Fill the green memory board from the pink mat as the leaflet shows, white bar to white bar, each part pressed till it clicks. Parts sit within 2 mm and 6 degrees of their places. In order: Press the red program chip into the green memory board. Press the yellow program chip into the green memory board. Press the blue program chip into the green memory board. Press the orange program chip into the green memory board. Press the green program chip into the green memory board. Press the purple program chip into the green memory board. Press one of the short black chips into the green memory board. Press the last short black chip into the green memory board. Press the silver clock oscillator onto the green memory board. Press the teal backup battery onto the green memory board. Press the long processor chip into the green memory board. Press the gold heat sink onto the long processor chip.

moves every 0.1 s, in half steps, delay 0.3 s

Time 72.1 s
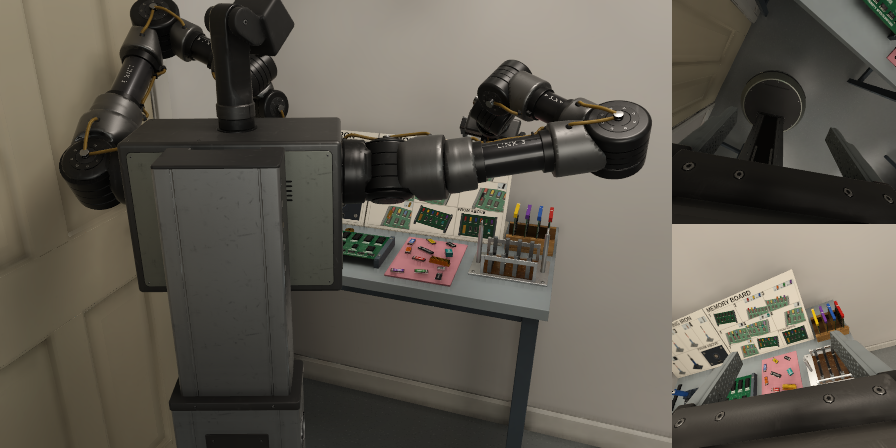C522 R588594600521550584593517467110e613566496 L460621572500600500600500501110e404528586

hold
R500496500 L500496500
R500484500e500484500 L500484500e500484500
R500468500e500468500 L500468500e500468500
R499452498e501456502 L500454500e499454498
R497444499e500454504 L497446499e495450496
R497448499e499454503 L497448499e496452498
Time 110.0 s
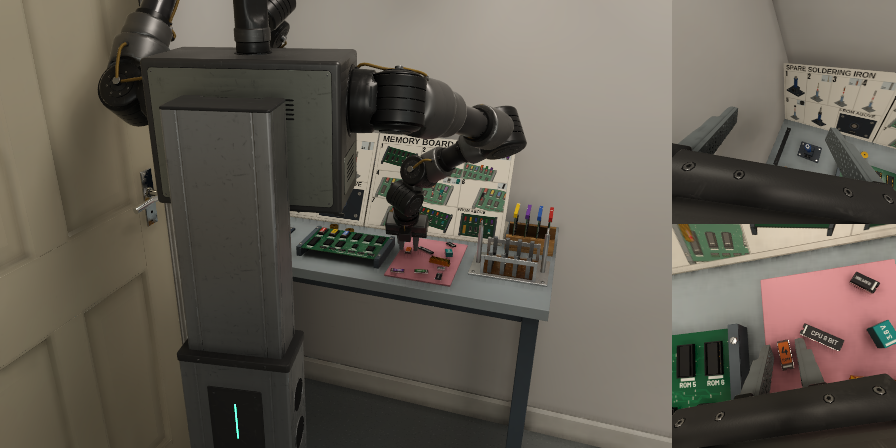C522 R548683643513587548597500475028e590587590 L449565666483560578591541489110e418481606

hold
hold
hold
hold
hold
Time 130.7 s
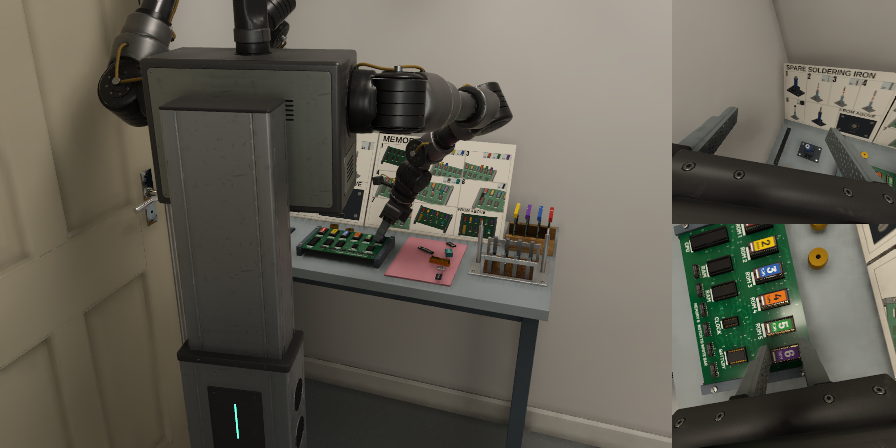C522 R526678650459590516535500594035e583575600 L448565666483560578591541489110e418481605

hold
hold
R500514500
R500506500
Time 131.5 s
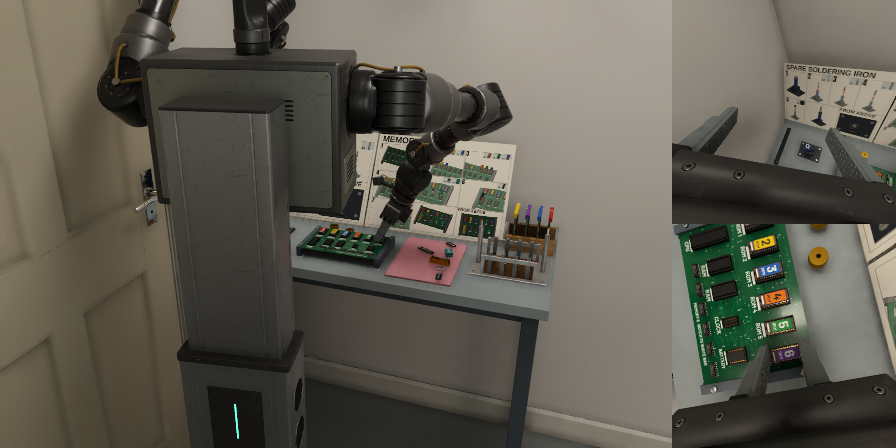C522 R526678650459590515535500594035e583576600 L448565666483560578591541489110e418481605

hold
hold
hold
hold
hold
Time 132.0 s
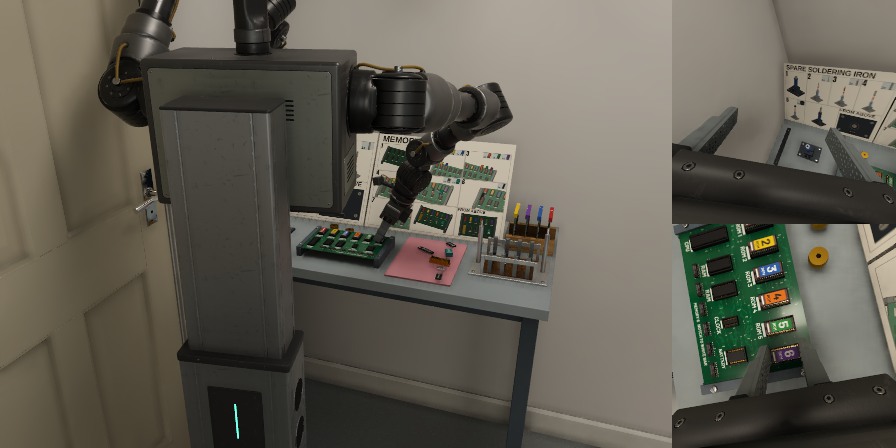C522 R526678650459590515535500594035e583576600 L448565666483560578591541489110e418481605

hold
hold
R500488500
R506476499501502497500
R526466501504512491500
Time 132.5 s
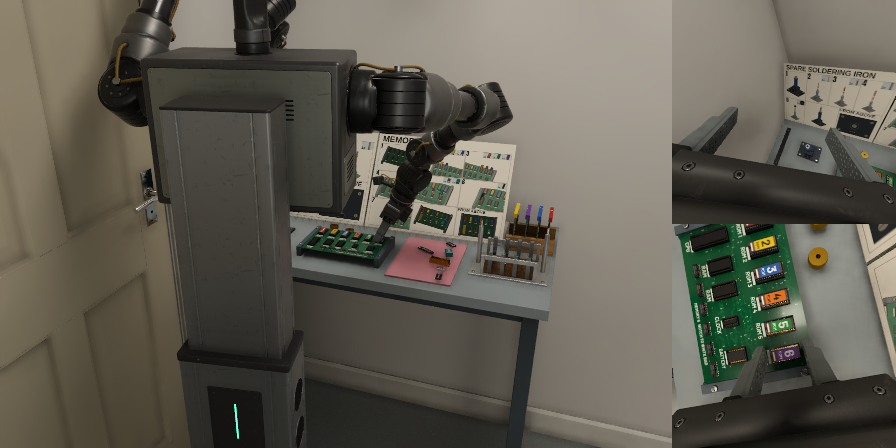C522 R526678650459590515535500594044e583575600 L448565666483560578591541489110e418481605

R548466502508522481484
R567474502516532467500
R576482503523538453500
R576488503530538452500e498484504
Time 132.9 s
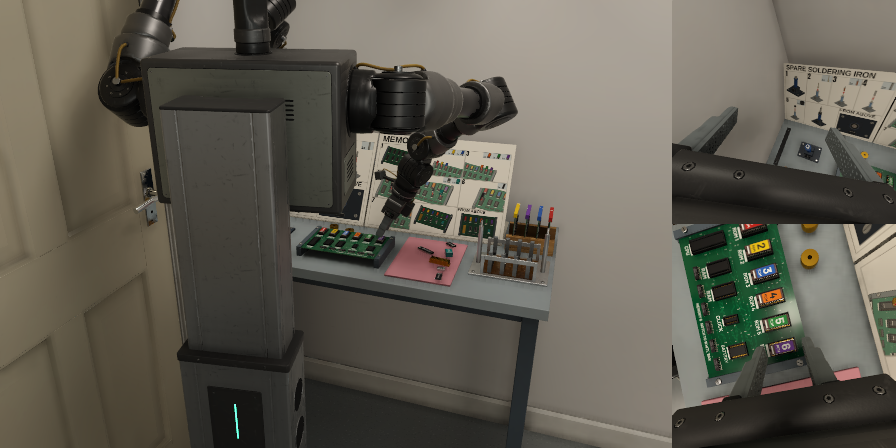C522 R530673650464591519540497592044e585572599 L448565666483560578591541489110e418481605

R576492503529538462500e498490504
R590500502518536487500e529500474
R604508503505536516500
R611516503491530543500
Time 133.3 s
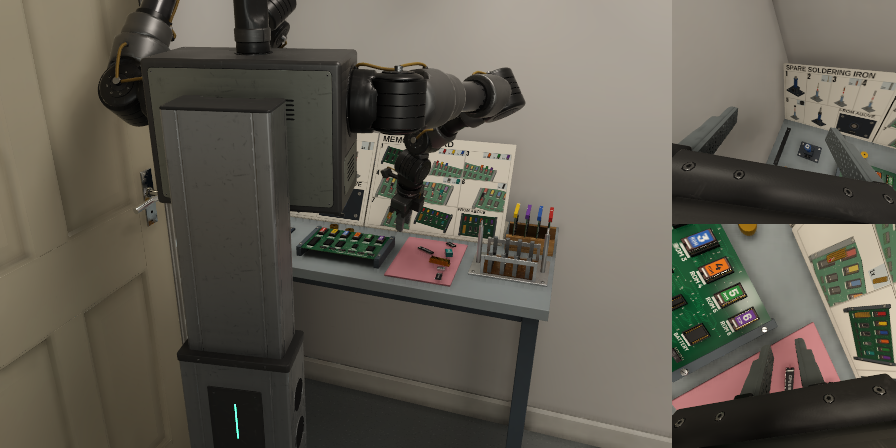C522 R545669651498592540557468576028e588567597 L449565666483560578591541489110e418481605

R603520501481524558500
R585522503484520551500
R560522504489516532500
R534524503495510515500
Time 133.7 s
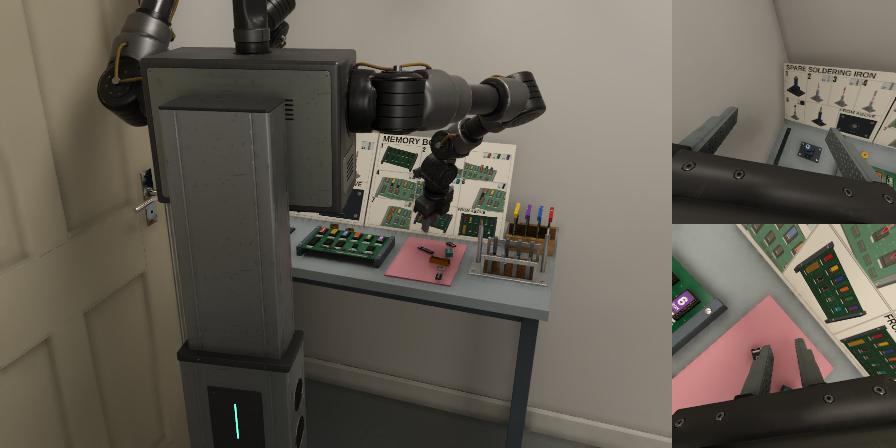C522 R566672652494592540577479560028e598568588 L448565666483560578591541489110e418481606

R517520501499506505500
R507512500
hold
hold
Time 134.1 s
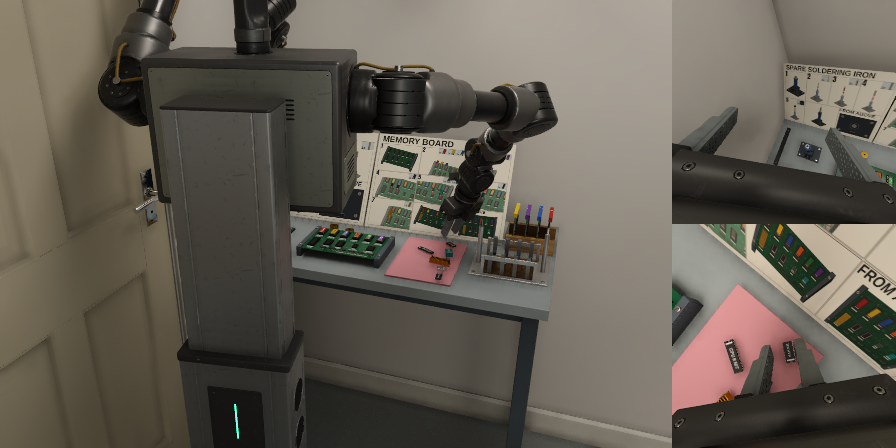C522 R577676652479591535585500552028e602572581 L448565667483560578591541489110e418481605

hold
hold
hold
R497498499
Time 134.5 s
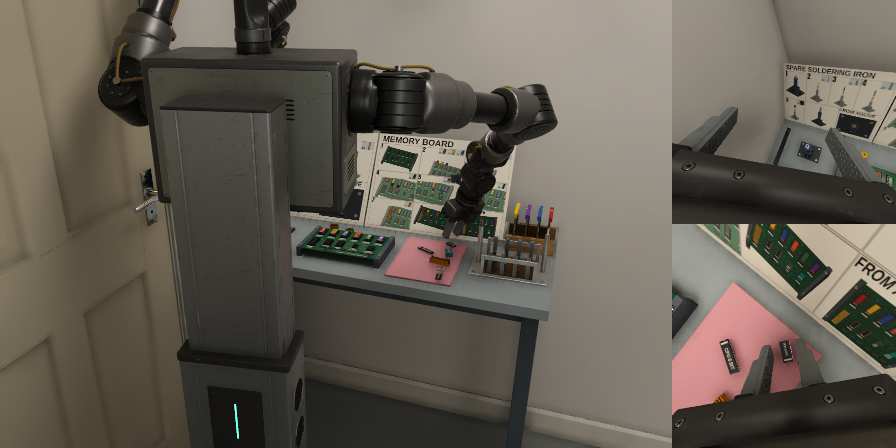C522 R578678652479591535585500552028e602573581 L449565666483560578591541489110e418481606

hold
hold
hold
hold
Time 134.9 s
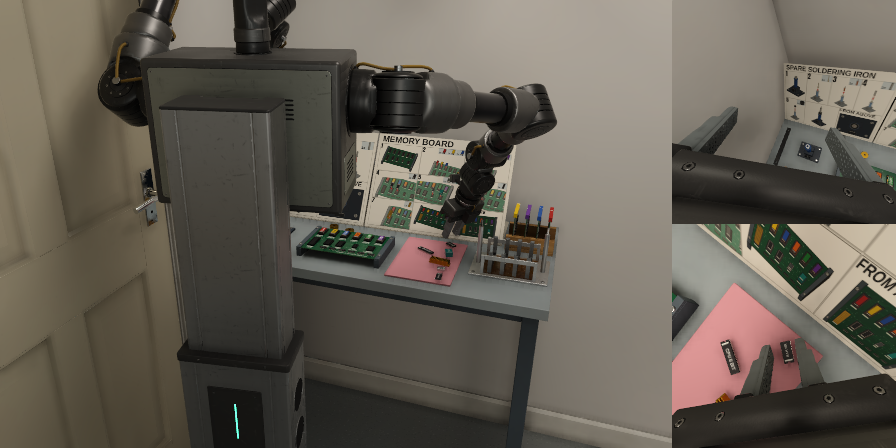C522 R577677652479591535585500552028e602573581 L448565666483560578591541489110e418481605

R500512500
R500522500
R500528500
R500524500
R500518500
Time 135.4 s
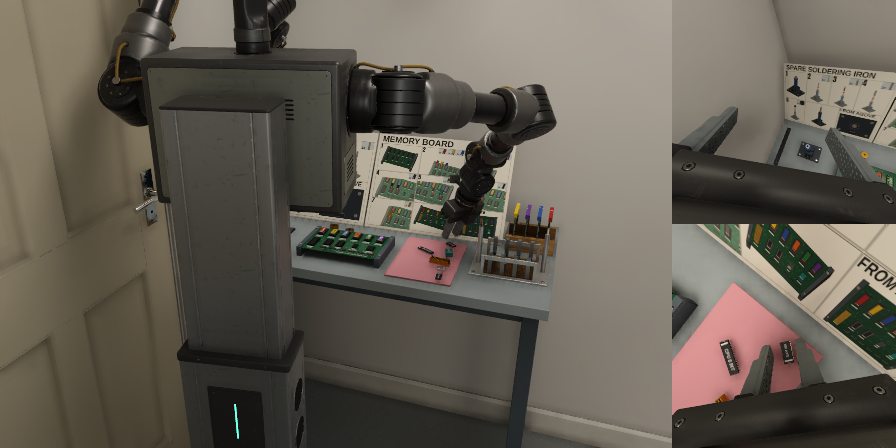C522 R578679652479591535585500552028e602574581 L448565666483560578591541489110e418481605

R498510501
hold
hold
hold
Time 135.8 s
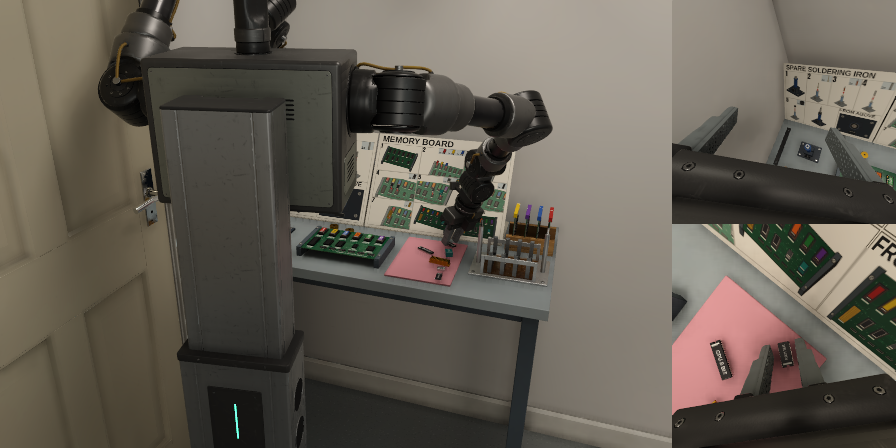C522 R578683652479591535585500552028e600577582 L449565666483560578591541489110e418481605

R500500500500500500472
hold
hold
hold
hold
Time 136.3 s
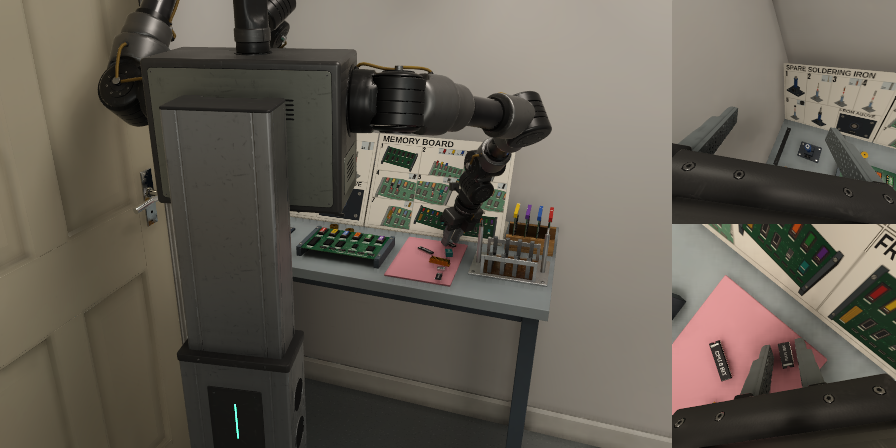C522 R578684652479591535585500552024e600577582 L449565666483560578591541489110e418481606

hold
R499490498
R495478499500502500500
R476468498500508500500
R450464497499514498500
R419466497501524495500e493482516
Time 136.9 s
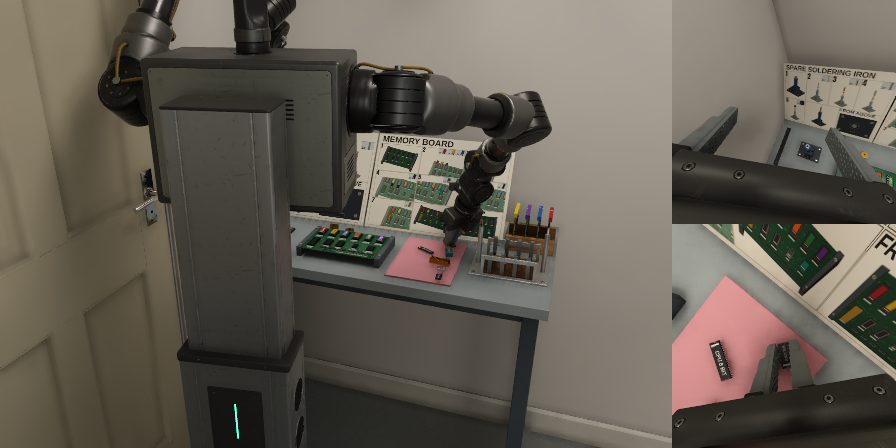C522 R577683652479591535585500552015e600577582 L449565666483560578591541489110e418481605

R397470496503532493500e479490531
R383476495508536493500e466504541
R377480497510538494500e452516552
R376486495511538496500e431522567
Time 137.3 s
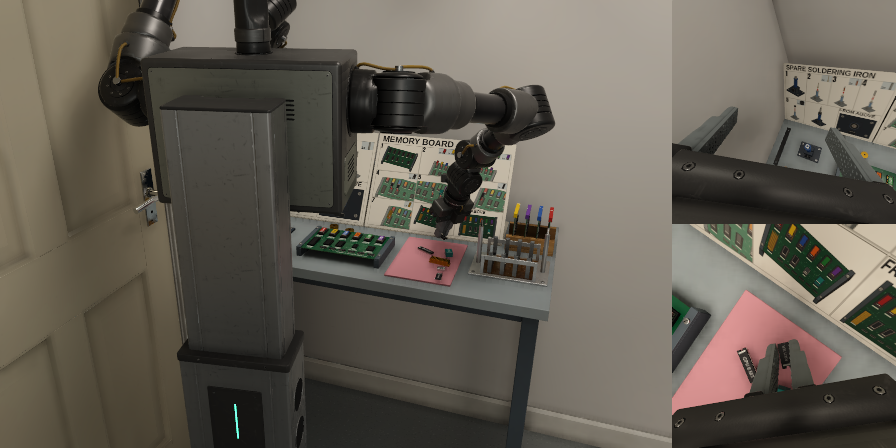C522 R568676652484591537590499543015e601573582 L449565666483560578591541489110e418481605

R377488497508538498500
R374492496504538502500
R371496495499538505500
R371498495495538508500
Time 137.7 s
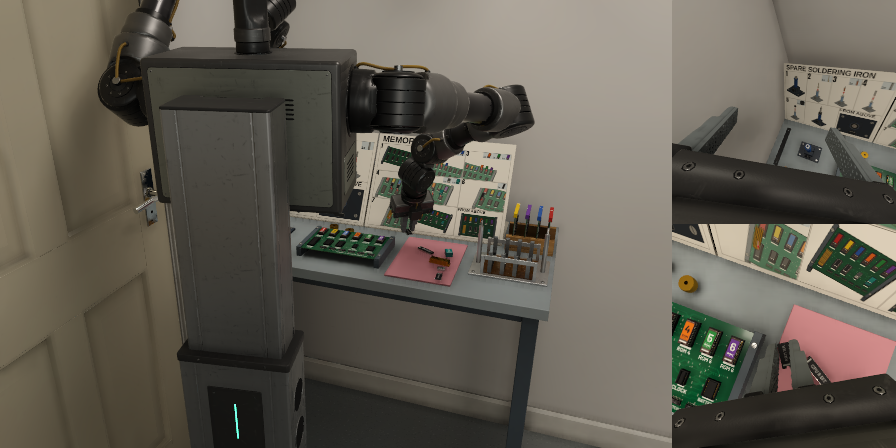C522 R544672651498589545598493518015e591575593 L449565666483560578591541489110e418481606

R374500496492538510500e360520562
R385506494492536507500
R399508495494530506500e379510535
R418512495498524504500e397498526
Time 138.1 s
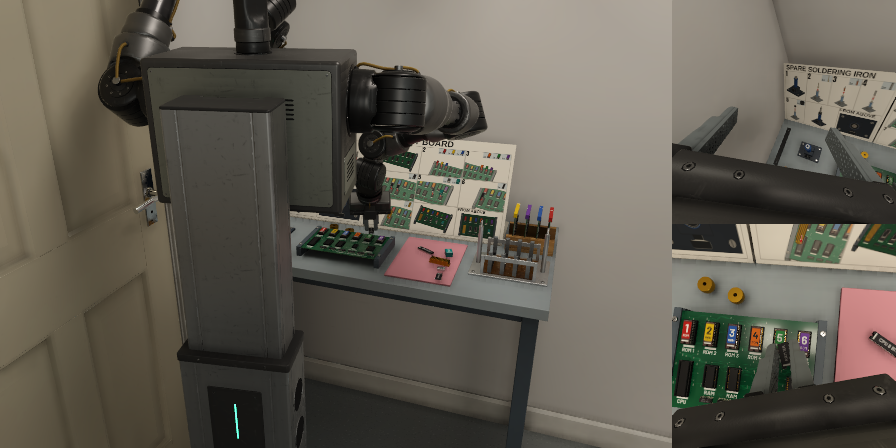C522 R518671650507589545600496492015e568581608 L448565666483560578591541489110e418481605

R440516496499518503500e415492518
R464516498501512502500e443494510
R481514500501506502500e468496505
hold
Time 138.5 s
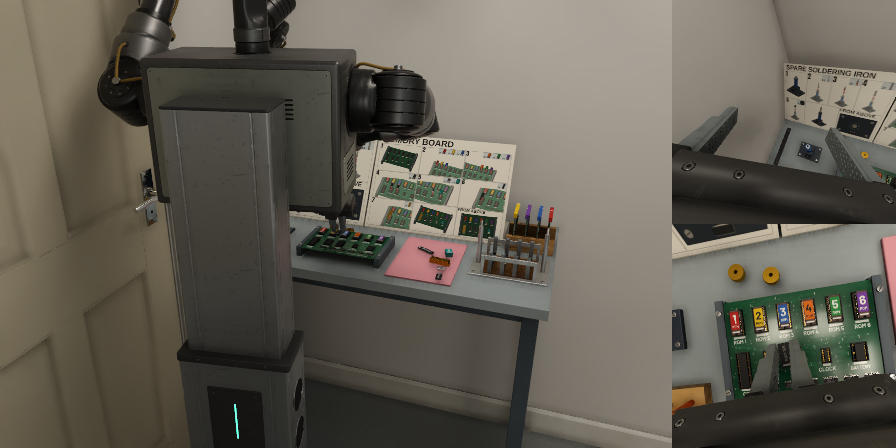C522 R496673649512591539596500470015e543583616 L448565666483560578591541489110e418481605

hold
R500500500500500500500
hold
R499502498
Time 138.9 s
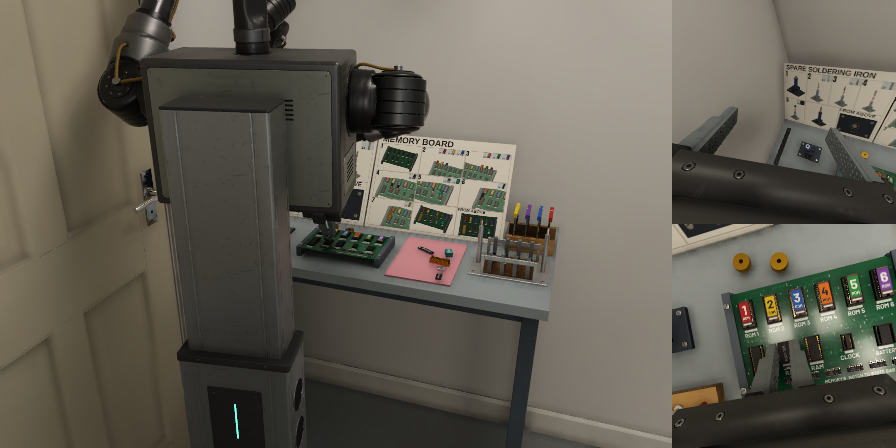C522 R491676649514591538594500465015e535582618 L448565666483560578591541489110e418481605

R499506498
R500510500
R500510500
R502508499
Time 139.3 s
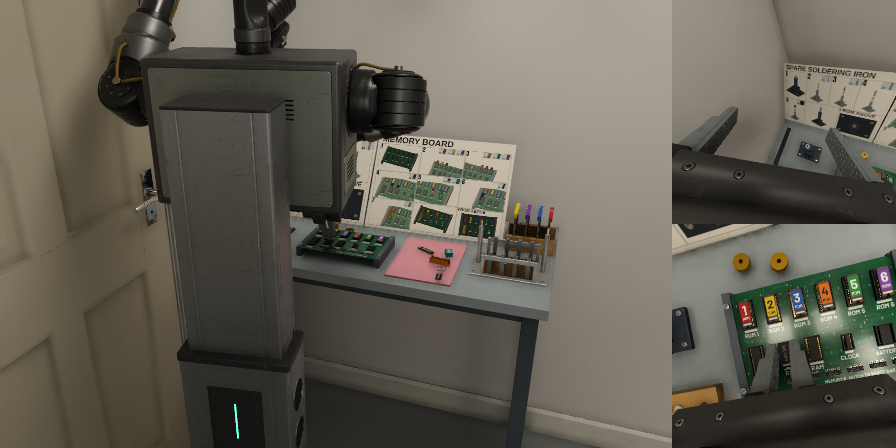C522 R491676649514591538594500465015e534583618 L448565666483560578591541489110e418481605

R500508500
R500510500
R500512500
R500516500
